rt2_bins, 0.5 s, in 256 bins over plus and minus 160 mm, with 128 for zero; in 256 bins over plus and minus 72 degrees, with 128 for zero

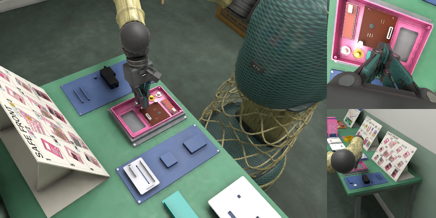R 641 -116 49, 1 21 -98, 100 -3 0, 0. Camera 1017 394 799, -43 -46 -78, -79 60 8

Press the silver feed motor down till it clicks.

0 128 127 116 128 128 128 255
